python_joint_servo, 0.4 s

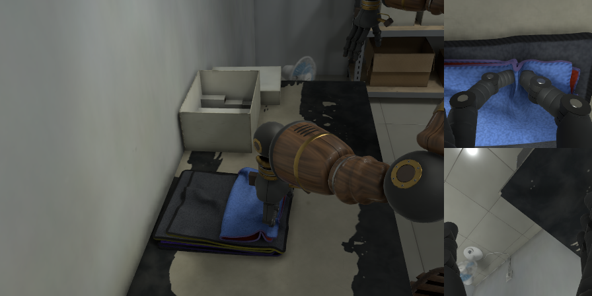R joints 48 0 47 0 -95 -90, 699 -237 889, 0 0 -100, 0 100 0, 126, tips 0 -75 145, 23 74 147, 0 74 147, -23 74 147. L joints -18 49 98 48 -76 -50, 357 492 779, 1 -2 -100, -56 83 -2, 2, tips 0 10 145, 23 -91 139, 0 -10 147, -23 -89 140. Torso joints 832. Camera -187 958 1511, 69 -43 -58, -58 -81 -8
right.servo_j([0.831, 0.000, 0.819, 0.000, -1.651, -1.571])
right.gripper.move(0.126)
right.move_thumb(0.000, -0.075, 0.145)
right.move_index(0.023, 0.074, 0.147)
right.move_middle(0.000, 0.074, 0.147)
right.move_ring(-0.023, 0.074, 0.147)
left.servo_j([-0.318, 0.849, 1.703, 0.837, -1.328, -0.876])
left.gripper.move(0.002)
left.move_thumb(0.000, 0.010, 0.145)
left.move_index(0.023, -0.091, 0.139)
left.move_middle(0.000, -0.010, 0.147)
left.move_ring(-0.023, -0.089, 0.140)
torso.move(0.832)

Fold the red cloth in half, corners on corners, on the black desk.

right.servo_j([0.830, 0.000, 0.821, 0.000, -1.651, -1.571])
left.servo_j([-0.340, 0.877, 1.732, 0.856, -1.322, -0.851])
left.gripper.move(0.000)
left.move_thumb(0.000, -0.015, 0.132)
left.move_index(0.023, -0.080, 0.144)
left.move_middle(0.000, 0.025, 0.125)
left.move_ring(-0.023, -0.079, 0.145)
